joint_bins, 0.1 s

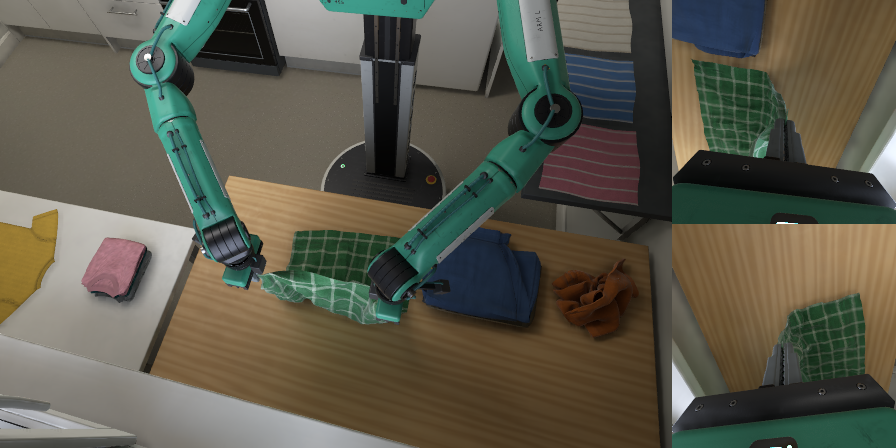R joints 74 20 -95 57 82 -73 -51, 732 -160 1052, 1 0 -100, -100 -1 -1, 2. L joints 72 20 -89 56 78 -76 -52, 736 163 1056, 0 0 -100, 100 1 0, 3. Torso joints 923. Base. Camera 981 189 1984, -40 -19 -90, -24 97 -9

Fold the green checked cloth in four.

128 127 128 125 128 128 126 0 128 127 128 127 128 128 127 14 128 128 128 128
